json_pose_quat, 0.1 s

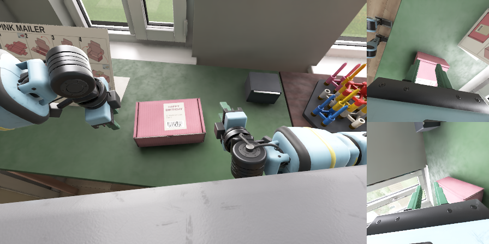R 470 -163 156, 93 -2 -38, -38 0 -93, 30. L 462 162 175, 16 -4 -99, 98 13 16, 40. Base. Head -6 58. Camera 160 -7 605, 53 -6 -85, -10 -99 0
{"right": {"position": [0.470, -0.163, 0.156], "rotation": [0.390, -0.582, 0.591, -0.401], "gripper": 0.030}, "left": {"position": [0.462, 0.162, 0.175], "rotation": [0.074, 0.658, 0.748, 0.041], "gripper": 0.040}, "base": [0.000, 0.000, 0.000], "head": [-0.104, 1.007]}

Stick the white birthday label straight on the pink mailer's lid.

{"right": {"position": [0.470, -0.163, 0.155], "rotation": [0.389, -0.582, 0.591, -0.401]}, "left": {"position": [0.455, 0.192, 0.182], "rotation": [0.071, 0.650, 0.755, 0.056]}}
